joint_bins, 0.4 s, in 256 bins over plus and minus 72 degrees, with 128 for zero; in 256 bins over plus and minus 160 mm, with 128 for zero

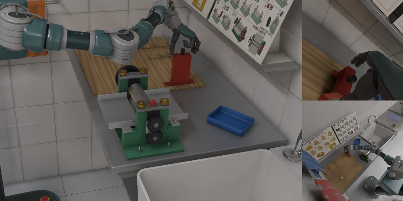R joints 79 13 -72 62 45 -75 50, 732 0 1010, 0 -2 -100, 100 -4 0, 85, tips 15 -3 125, 24 97 126, 6 97 126, -10 40 65, -21 39 59. Torso joints 722. Base. Camera -12 -1479 1739, 33 79 -51, 93 -35 6

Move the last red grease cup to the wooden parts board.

130 128 129 128 129 126 127 227 128 128 128 128 128 128 128 128 128 128 128 128 128 128 128 128 128 128 128
